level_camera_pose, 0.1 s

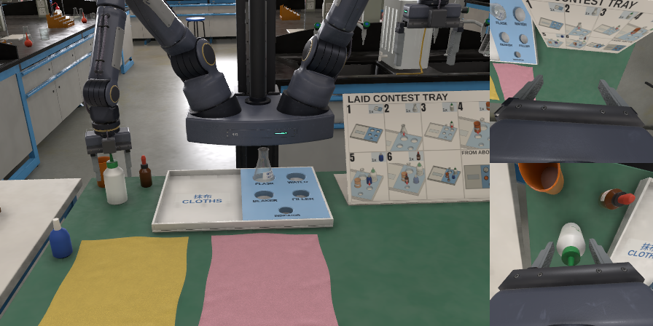R -362 520 1113, 0 100 1, 96 0 28, 69. L 406 216 1049, 0 100 0, 100 0 2, 110. Base. Camera 1404, -1 41 91, 100 2 0
R410630528500600501596500528069 L601554512500600500600500502110 B500500500

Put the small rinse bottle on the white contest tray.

R410630528500600501596500528064
